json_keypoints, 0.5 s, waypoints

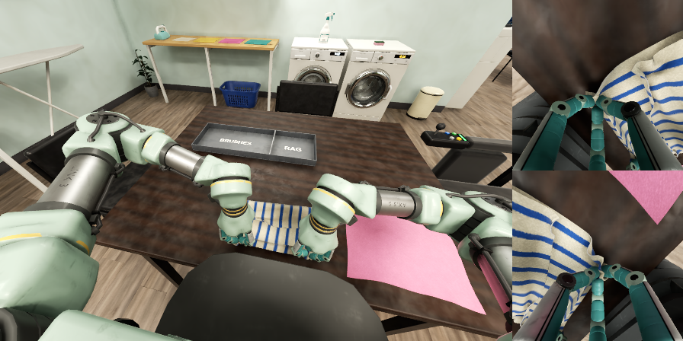R 340 -83 26, 0 0 -100, -100 -1 0, 3, tips 0 -4 147, 9 8 147, -11 6 142. L 340 115 26, 0 0 -100, 100 0 0, 2, tips 0 5 147, 8 -8 147, -9 -5 141. Base. Camera 106 17 537, 70 14 -70, 20 -98 0
{"right": {"points": [340.1, -82.9, 145.8, 351.6, -82.6, 25.8, 328.5, -82.8, 25.8], "thumb": [0.0, -4.0, 146.9], "index": [9.3, 8.1, 146.9], "middle": [-10.5, 6.2, 141.9]}, "left": {"points": [339.8, 115.1, 146.4, 350.6, 114.8, 26.4, 328.9, 114.7, 26.4], "thumb": [0.0, 5.4, 146.5], "index": [8.1, -7.8, 146.6], "middle": [-8.5, -5.2, 141.1]}, "base": [0.0, 0.0, 0.000]}

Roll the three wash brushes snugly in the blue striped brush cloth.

{"right": {"points": [387.6, -80.4, 204.8, 398.4, -79.8, 84.8, 377.0, -80.1, 84.8], "thumb": [0.0, 10.0, 139.0], "index": [-7.7, -4.2, 135.8], "middle": [-5.9, 3.4, 139.6]}, "left": {"points": [392.2, 113.3, 208.9, 403.1, 112.9, 89.0, 381.3, 112.8, 88.9], "thumb": [0.0, -7.9, 139.1], "index": [-9.7, 5.5, 135.5], "middle": [-6.2, -3.6, 139.9]}}
